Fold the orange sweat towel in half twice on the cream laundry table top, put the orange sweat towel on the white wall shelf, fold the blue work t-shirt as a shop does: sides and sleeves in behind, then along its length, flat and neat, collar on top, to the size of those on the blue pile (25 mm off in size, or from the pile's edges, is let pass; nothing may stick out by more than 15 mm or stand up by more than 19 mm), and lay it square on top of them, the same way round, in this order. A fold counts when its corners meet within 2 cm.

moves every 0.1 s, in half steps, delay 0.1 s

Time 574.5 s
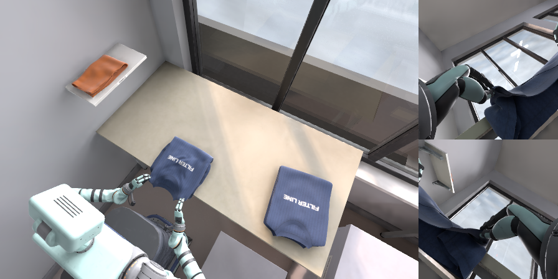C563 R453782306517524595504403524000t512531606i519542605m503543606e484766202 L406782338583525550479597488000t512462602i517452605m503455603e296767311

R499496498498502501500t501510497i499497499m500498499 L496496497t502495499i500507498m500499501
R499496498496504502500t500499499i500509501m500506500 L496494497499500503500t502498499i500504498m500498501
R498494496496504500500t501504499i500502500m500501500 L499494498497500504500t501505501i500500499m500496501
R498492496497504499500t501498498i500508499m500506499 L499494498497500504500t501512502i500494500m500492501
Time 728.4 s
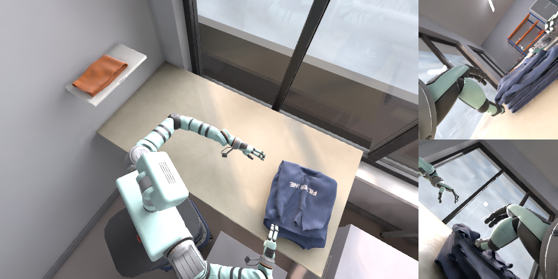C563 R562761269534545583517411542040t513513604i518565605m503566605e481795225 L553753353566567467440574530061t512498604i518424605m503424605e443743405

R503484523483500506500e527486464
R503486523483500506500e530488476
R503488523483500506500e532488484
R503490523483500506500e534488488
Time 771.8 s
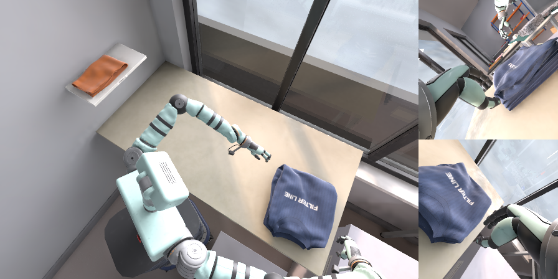C563 R619736250500600501539500592030t513518605i518561606m504561606e547721219 L557745349547585476425553540030t512482605i518439605m503439605e458689394

L480522514488498481500e498526514
L482520513491498482500
L485516510491500482500
L486516507492502484500
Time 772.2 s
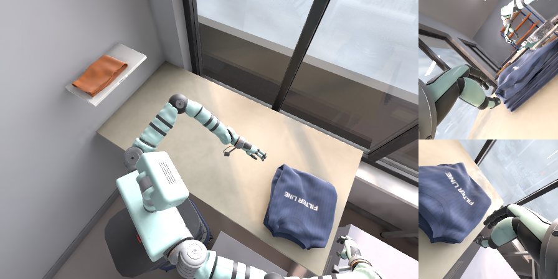C563 R619736250500600501539500592030t513518605i518561606m504561606e547721219 L554750351559575470433566534030t512482605i518439605m503439605e457691396

L487514506493502486500
L490512507494500487500
L493504504
hold
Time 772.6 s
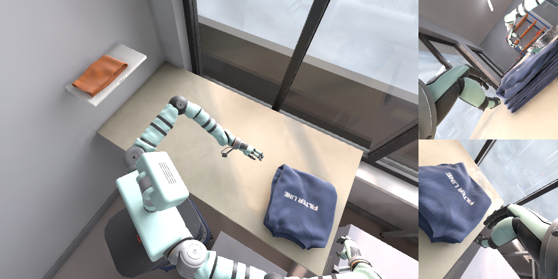C563 R619736250500600501539500592030t513518605i518561606m504561606e547721219 L553753353566568466440574531030t512482605i518439605m503439605e455699400

hold
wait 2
R486496516497500499500t500495500i500504500m500504500
R476496532496500497500t500489500i500510500m500510500
R471496537498498496500i500510500m500510500
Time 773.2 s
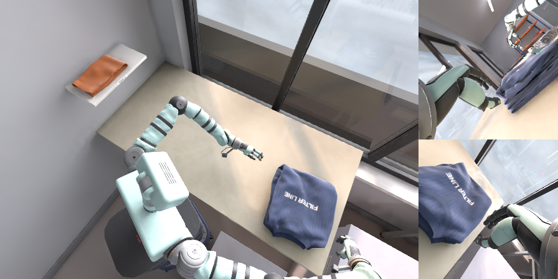C563 R618736252500600500539500592032t513517605i518562606m504562606e546722218 L553753353566567466440574531030t512482605i518439605m503439605e455700400

R470496539500498496500
R469498540500498496500
R469498540498496496500
R470496542498496496500t500499500
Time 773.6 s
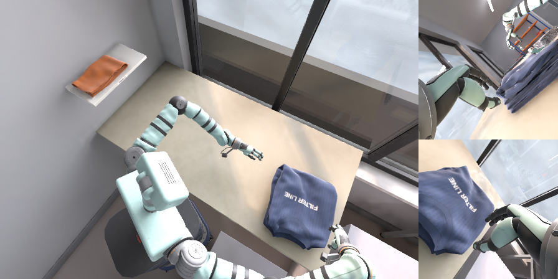C563 R613736260504600498538500592051t513508605i518571606m504572606e545726215 L553753353566567466440574531030t512482605i518439605m503439605e455700400

R469496545500498496500
R467498546498498496500
R467498546498496496500
R466498548498496496500e504516518
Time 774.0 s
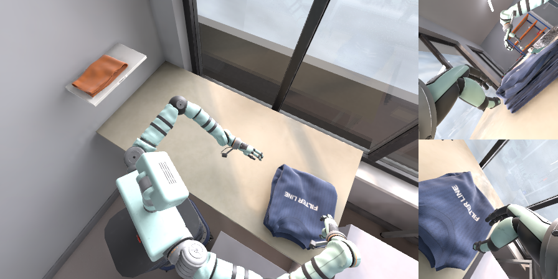C563 R606736270507600496536501593052t513507605i518571606m504572606e545729215 L553753353566567466440574531030t512482605i518439605m503439605e455700400

R466498548498498496500
R466498548500498496500
R464498549499496494500
R464498549497496495500
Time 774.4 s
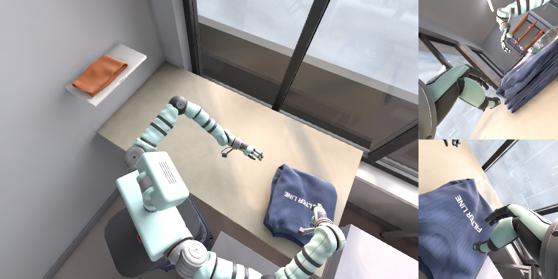C563 R600736280510599495534501594052t513507605i518571606m504572606e545731217 L553753353566567466440574531030t512482605i518439605m503439605e455700400

R465498551497496495500
R463500552
R463502552498498496500
R461504555498498496500e507512537
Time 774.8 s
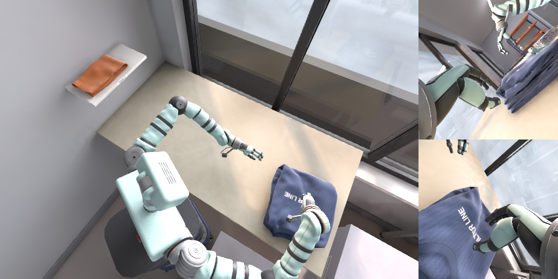C563 R592737292514599493532502595052t513507605i518571606m504572606e546732221 L553753353566567466440574531030t512482605i518439605m503439605e455700400

R460506558498498496500
R461508560498496496500
R461512560500496496500
R460514558500498496500
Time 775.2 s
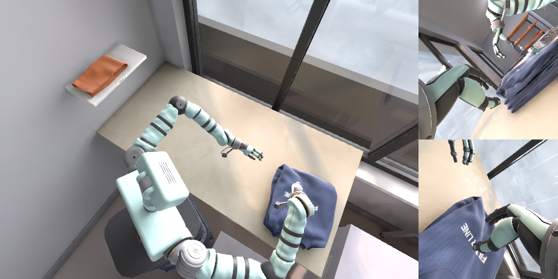C563 R584739304517598492530503595052t513507605i518571606m504572606e548733228 L553753353566567466440574531030t512482605i518439605m503439605e455700400

R461514557498498496500
R464516554498498496500
R464520549498498496500e497522544
R468522543500498496500
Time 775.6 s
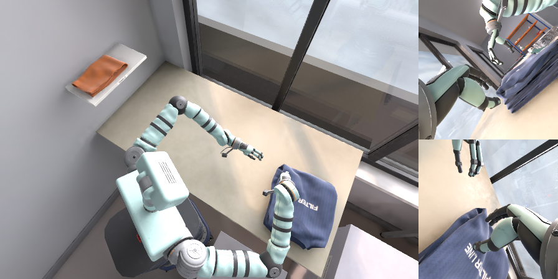C563 R576743317521597490529503596052t513507605i518571606m504572606e548735237 L553753353566567466440574531030t512482605i518439605m503439605e455700400

R472522538500498496500
R478522531499498498500
R481526525499498498500
R483532520
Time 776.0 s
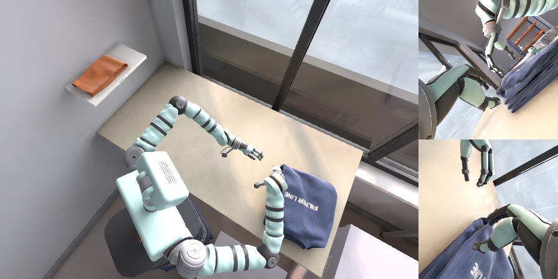C563 R571749326523597490528504596052t513507605i518571606m504572606e547739244 L553753353566567466440574531030t512482605i518439605m503439605e455700400

R483538515
R487544513
R489550510
R492552506
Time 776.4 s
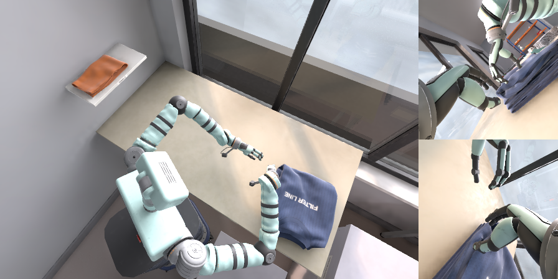C563 R568758330524597490527503596052t513507605i518571606m504572606e546745246 L553753353566567466440574531030t512482605i518439605m503439605e455700400

R494550505
R498544501
R499542498
R501540497
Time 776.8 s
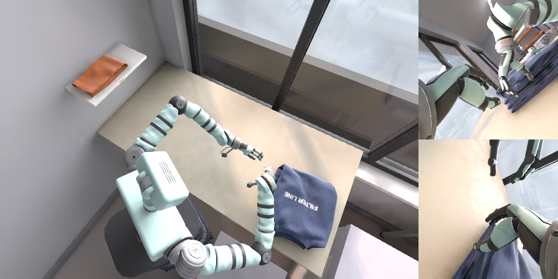C563 R567770331524597490527503596052t513507605i518571606m504572606e543751245 L553753353566567466440574531030t512482605i518439605m503439605e455700400

R503534496
R501520497
hold
hold
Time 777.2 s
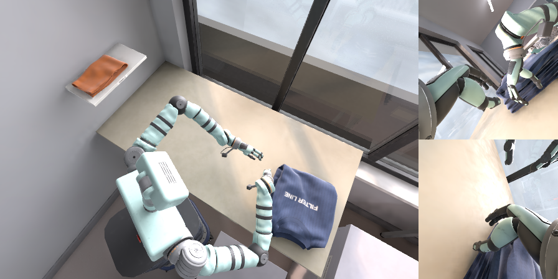C563 R568777331524597490527503596052t513507605i518571606m504572606e541755244 L553753353566567466440574531030t512482605i518439605m503439605e455700400

hold
hold
R499496498
R501496497
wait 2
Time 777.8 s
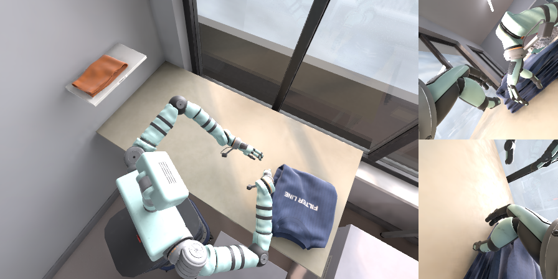C563 R568777331524597490527503596052t513507605i518571606m504572606e541755243 L553753353566567466440574531030t512482605i518439605m503439605e455700400

hold
R501496497499498498500
R504496496
R507494496
R507494496
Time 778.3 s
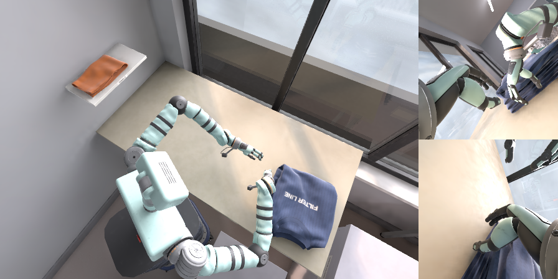C563 R569777330524596490527504596052t513507605i518571606m504572606e541755243 L553753353566567466440574531030t512482605i518439605m503439605e455700400

R506494495
R506492495
R507490496
R507488496e500502504
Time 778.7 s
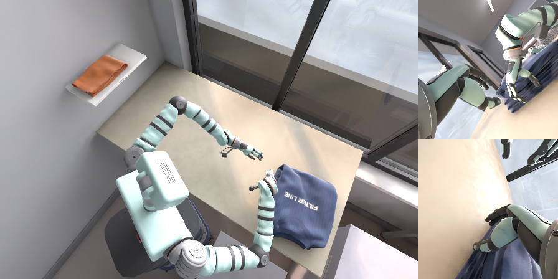C563 R571777329524596490527504596052t513507605i518571606m504572606e541754243 L553753353566567466440574531030t512482605i518439605m503439605e455700400

R506486495
R506484495
R507482496 L497496499
R505484497
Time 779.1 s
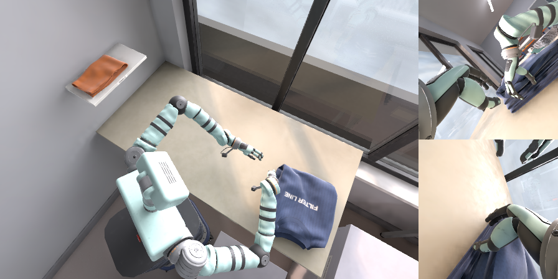C563 R573774329524596490526504596052t513507605i518571606m504572606e542754243 L553753353566567466440574531030t512482605i518439605m503439605e455700400

R504486496
R506486495
R509488496
R509490496
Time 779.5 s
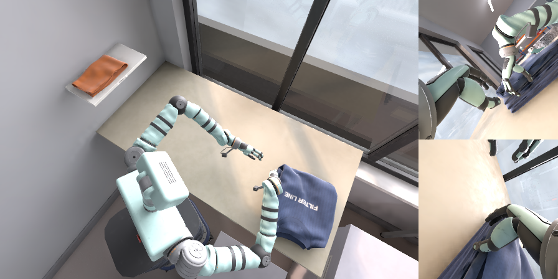C563 R574772328524596490526504596052t513507605i518571606m504572606e543752242 L553753353566567466440574531030t512482605i518439605m503439605e455700400

R506492495
R506492495
R507492496
R507492496
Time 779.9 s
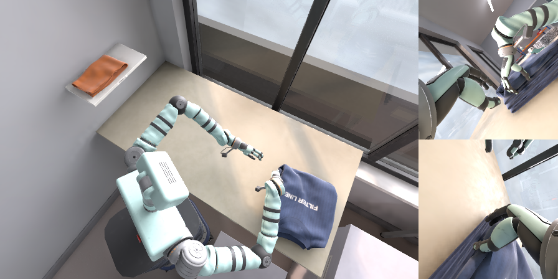C563 R577771327524596490526504596052t513507605i518571606m504572606e543751242 L553753353566567466440574531030t512482605i518439605m503439605e455700400

R506494495
R508494494
R509496496
R507496496
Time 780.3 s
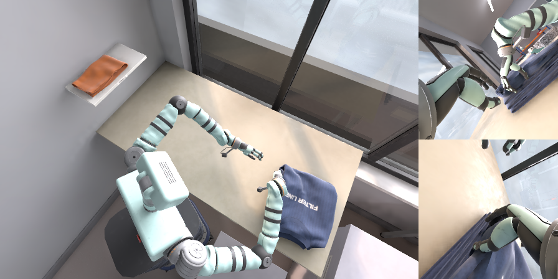C563 R579770326524596490526504596052t513507605i518571606m504572606e544750242 L553753353566567466440574531030t512482605i518439605m503439605e455700400

R503496496
hold
hold
R488496504m499500499
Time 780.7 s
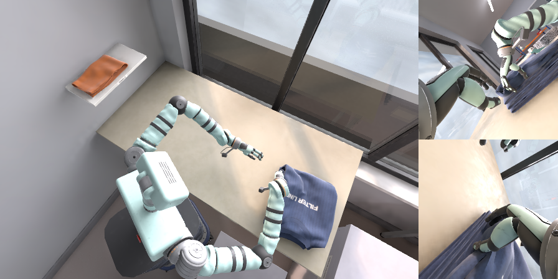C563 R580770326524596490526503596052t513507605i518571606m504572606e544750242 L553753353566567466440574531030t512482605i518439605m503439605e455700400

R478496509503500501500
R472494512
R473492509500500500500
R477490507m501500501
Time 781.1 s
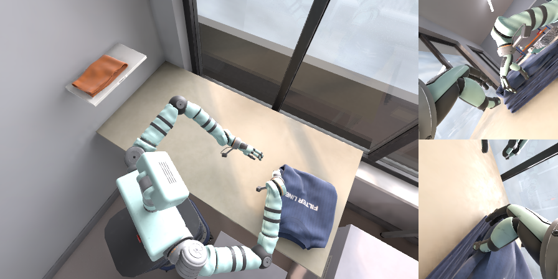C563 R576769327524597491527503596052t513507605i518571606m503572605e543751242 L553753353566567466440574531030t512482605i518439605m503439605e455700400

R479488504
R483480502
R485474501
R487468500
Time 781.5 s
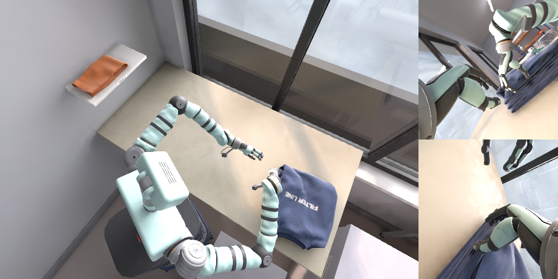C563 R572767329524597491527503596052t513507605i518571606m504572606e544750243 L553753353566567466440574531030t512482605i518439605m503439605e455700400

R487462497
R491462496
R495462494501500502500
R497464490503502505500
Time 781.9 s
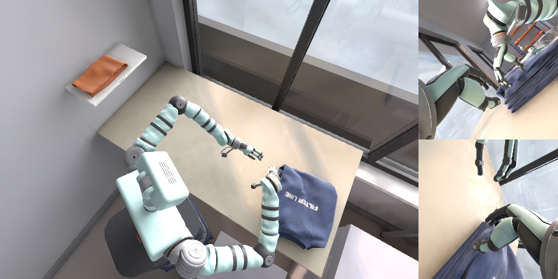C563 R570760328524597490527503596052t513507605i518571606m504572606e545746243 L553753353566567466440574531030t512482605i518439605m503439605e455700400

R502466486504504509500
R508466480504504509500
R513468478504504509500
R517470476504506509500
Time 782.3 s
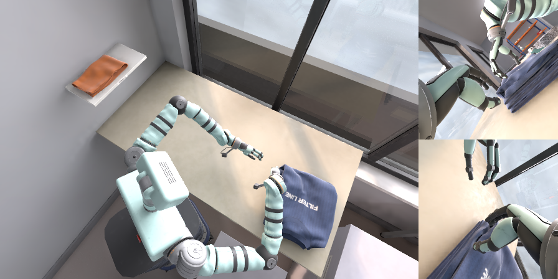C563 R571753325519598493529502596052t513507605i518571606m504572606e547741241 L553753353566567466440574531030t512482605i518439605m503439605e455700400

R518474478504506509500
R518478478504504509500e502496495
R518482478504504507500e500498496
R518486478503504505500
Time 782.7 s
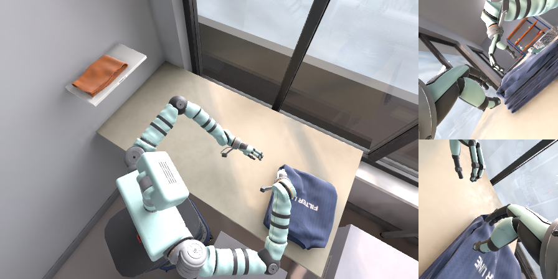C563 R575748321511599496532500595052t513507605i518571606m504572606e548739238 L553753353566567466440574531030t512482605i518439605m503439605e455700400

R519490479503504505500
R519492479503502505500
R519492479503502505500
R520492481503504505500
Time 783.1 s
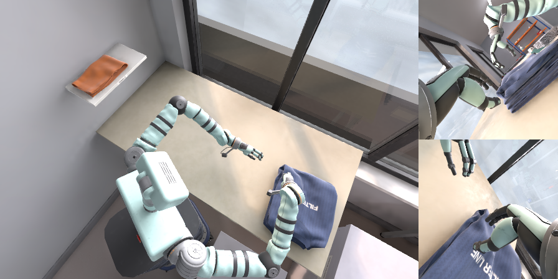C563 R579746316507600498534500594052t513507605i518571606m504572606e548738235 L553753353566567466440574531030t512482605i518439605m503439605e455700400

R520492481502504504500
R520494481502502504500
R520494481502502504500
R520494481502502504500
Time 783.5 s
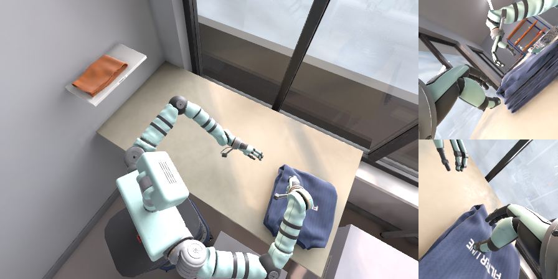C563 R584745312503600499536500593052t513507605i518571606m504572606e548737233 L553753353566567466440574531030t512482605i518439605m503439605e455700400

R517496485502502504500
R507498492
R501496497
hold
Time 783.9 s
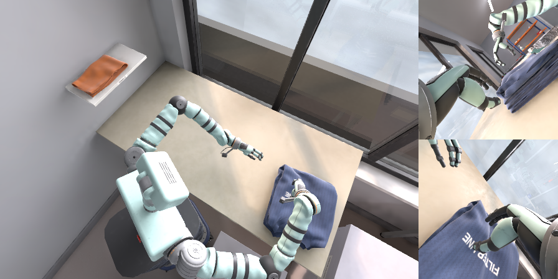C563 R588745309500600501537500593052t513507605i518571606m504572606e548736232 L553753353566567466440574531030t512482605i518439605m503439605e455700400

hold
hold
hold
R500490478500502500500t500494500i500506500m500506500
R505482455500504500500t500491500i500509500m500509500
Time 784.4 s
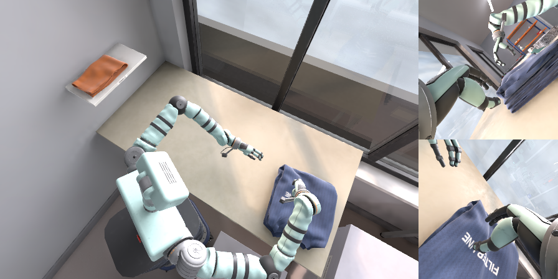C563 R588745308500600500538500593052t513507605i518572606m504572606e547736230 L553753353566567466440574531030t512482605i518439605m503439605e455700400

R506478445501506502500
R507478443501506502500i500504499e494496470
R506478441502506499500
R508478440500506500500
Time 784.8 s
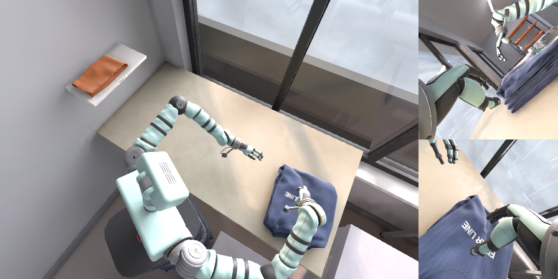C563 R590741298499600501541499591069t513498605i518580606m504580606e546735224 L553753353566567466440574531030t512482605i518439605m503439605e455700400

R508478436501506502500
R509478433501506502500
R510476430500506500500
R509476428500508500500
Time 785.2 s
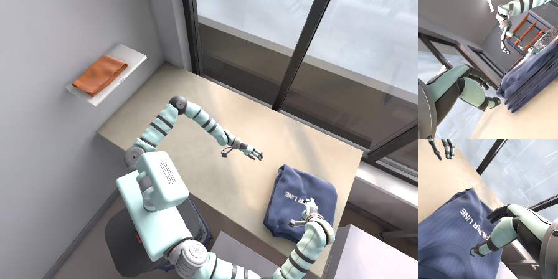C563 R593737284499600502545498589070t513498605i518581605m504580606e544732214 L553753353566567466440574531030t512482605i518439605m503439605e455700400

R509480428501508502500
R510480426501506502500e485492470
R510480426500508500500
R510482426500508500500
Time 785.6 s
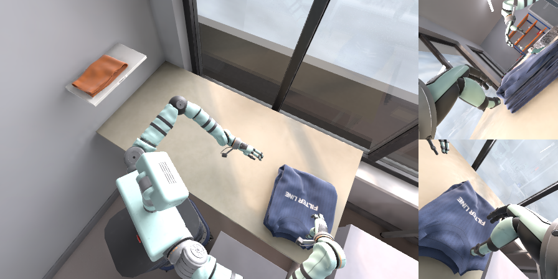C563 R595733267499600504550497586070t513498605i518581605m504580606e540729204 L553753353566567466440574531030t512482605i518439605m503439605e455700400

R509484424501508502500
R511484423500508500500
R510484426500508500500
R510484426500508500500e490492485
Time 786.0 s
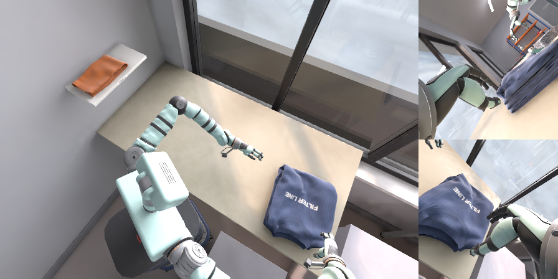C563 R599730250499600505555496583070t513498605i518581605m504580606e535726196 L553753353566567466440574531030t512482605i518439605m503439605e455700400

R510486426500508500500
R508486427501506502500
R507486429500506500500
R508488431500508500500
